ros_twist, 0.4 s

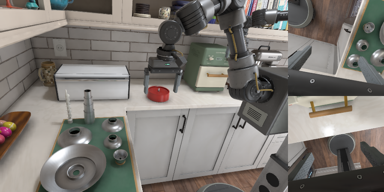R 457 4 338, 0 0 -100, 0 -100 0, 110. L 78 656 282, 0 0 -100, 0 100 0, 110. Camera -456 883 532, 86 -26 -44, -25 -97 8

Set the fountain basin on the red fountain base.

right_twist: {linear: {x: 0.000, y: 0.000, z: 0.000}, angular: {x: 0.00, y: 0.00, z: 0.00}}
right_gripper: {position: 0.110}
left_twist: {linear: {x: -0.008, y: 0.022, z: -0.015}, angular: {x: 0.00, y: 0.05, z: -0.09}}
left_gripper: {position: 0.090}
